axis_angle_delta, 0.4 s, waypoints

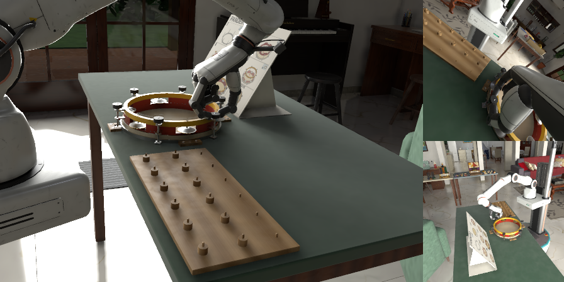R 640 120 55, 0 1 -100, -96 28 1, 9, tips 20 44 154, 27 85 157, 10 64 89, -14 61 79, -31 60 72. Base. Camera -70 -664 426, 62 69 -38, 76 -65 6

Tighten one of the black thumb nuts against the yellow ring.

position: -0.1 -0.1 -0.1; rotation: 0.00 -0.01 1.00 21.9; gripper: 1.5; thumb: 0.1 -0.5 0.0; index: 0.0 0.5 0.0; middle: 0.0 -0.1 0.0; ring: 0.0 0.0 0.0; little: 0.1 0.0 0.0
base: 0.0 0.0 0.0
